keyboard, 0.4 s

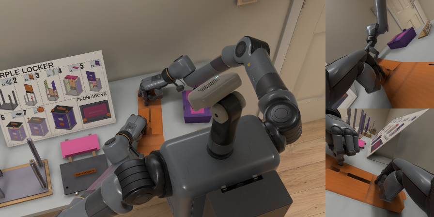R -68 1512 1065, -21 94 -25, -98 -20 6, 0, tips 23 44 81, 23 47 124, 6 44 75, -13 40 67. L -79 1504 935, 18 88 43, -36 47 -81, 0, tips 23 -44 81, 23 -44 122, 6 -44 75, -13 -41 67. Camera 1526, 0 83 56, 100 0 0

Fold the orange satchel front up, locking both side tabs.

R> f2 L> r23 index 0 2 -1
